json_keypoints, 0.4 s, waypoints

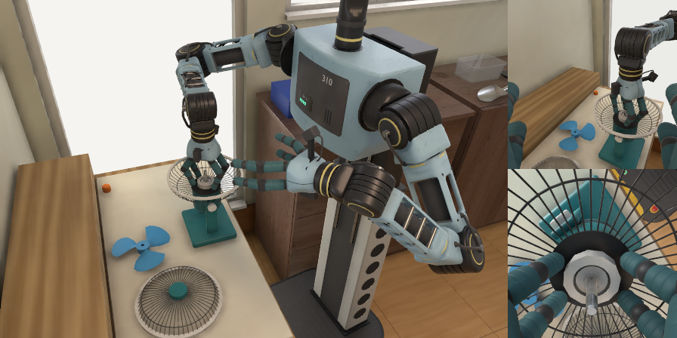R 371 -117 189, -1 0 -100, -71 70 0, 43, tips 18 -30 131, 19 30 130, -19 30 131, -19 -30 131. L 361 158 425, 39 -91 -15, -92 -39 -4, 112, tips 19 66 131, 19 -66 131, -19 -66 131, -19 66 131. Base. Camera 692 728 883, -39 -71 -59, -88 47 2
{"right": {"points": [372.2, -116.8, 309.3, 393.9, -139.4, 189.2, 348.8, -95.0, 189.4], "thumb": [18.4, -29.7, 130.7], "index": [18.6, 29.8, 130.5], "middle": [-18.6, 29.9, 131.0], "ring": [-18.6, -30.0, 130.7]}, "left": {"points": [314.1, 266.8, 443.4, 300.0, 132.3, 422.2, 421.3, 183.2, 428.1], "thumb": [18.6, 66.1, 131.0], "index": [18.6, -66.2, 131.0], "middle": [-18.6, -66.2, 131.0], "ring": [-18.6, 66.2, 131.0]}, "base": [0.0, 0.0, 0.000]}

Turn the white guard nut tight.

{"right": {"points": [371.9, -116.6, 309.8, 400.6, -107.9, 189.7, 342.5, -126.3, 189.9], "thumb": [18.4, -27.2, 130.7], "index": [18.6, 27.7, 130.5], "middle": [-18.6, 27.5, 131.0], "ring": [-18.6, -27.5, 130.8]}, "left": {"points": [314.2, 266.7, 443.3, 300.1, 132.2, 422.1, 421.4, 183.0, 428.0]}, "base": [0.0, 0.1, 0.000]}
